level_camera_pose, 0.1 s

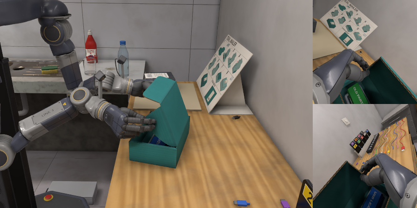R -12 397 762, 97 23 11, 11 -1 -99, 1, tips 15 37 124, 25 53 126, 7 53 127, -11 43 56, -22 42 51. L 46 393 962, 76 29 -59, -61 1 -79, 1, tips 15 -39 124, 22 -55 126, 8 -55 126, -10 -43 56, -22 -42 51. Base. Camera 1335, 1 40 92, 100 -1 0
R497599440597523511511499401001t500500500i500500500m500500500r500500500l500500500 L511598490576529441439501421001t500500500i500500500m500500500r500500500l500500500 B500500500

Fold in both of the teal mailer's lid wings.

R495606443596524514515500401000t502525489i496488495m497483490r500499500 L508605489573531439436500423000t502476490i498517493m497515493l501501501
